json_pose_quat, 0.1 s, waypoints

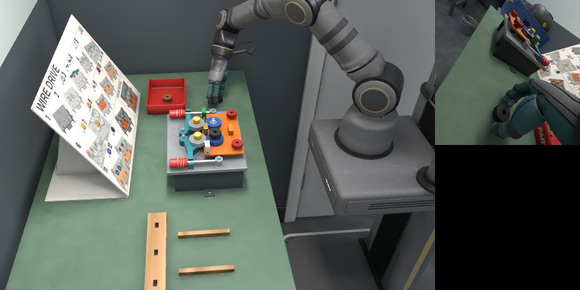R 418 -242 836, 0 0 -100, 50 87 0, 38, tips 12 14 104, 20 65 105, 5 65 105. Base. Camera 507 832 1583, -6 -75 -66, -100 8 0
{"arm": {"position": [0.418, -0.242, 0.836], "rotation": [0.001, -0.257, -0.966, -0.001], "gripper": 0.038, "thumb": [0.012, 0.014, 0.104], "index": [0.020, 0.065, 0.105], "middle": [0.005, 0.065, 0.105]}, "base": [0.000, 0.000, 0.000]}

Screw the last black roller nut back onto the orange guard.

{"arm": {"rotation": [-0.001, -0.261, -0.965, -0.003], "gripper": 0.025, "thumb": [0.012, 0.021, 0.104], "index": [0.020, 0.057, 0.105], "middle": [0.005, 0.057, 0.105]}, "base": [-0.001, 0.000, -0.001]}
